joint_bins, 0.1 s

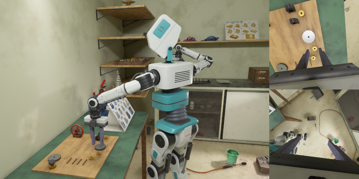R joints 168 83 -135 118 -66 115 -143, 300 -400 339, 0 0 -100, 0 -100 0, 128. L joints 78 141 -103 103 -85 67 -94, 29 646 85, 1 0 -100, -81 -58 0, 42. Torso joints 390. Base. Camera -910 1092 659, 77 -60 -24, -62 -78 -2

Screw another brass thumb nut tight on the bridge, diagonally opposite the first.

128 128 128 128 128 128 128 255 129 128 125 127 127 126 127 84 128 128 128 128
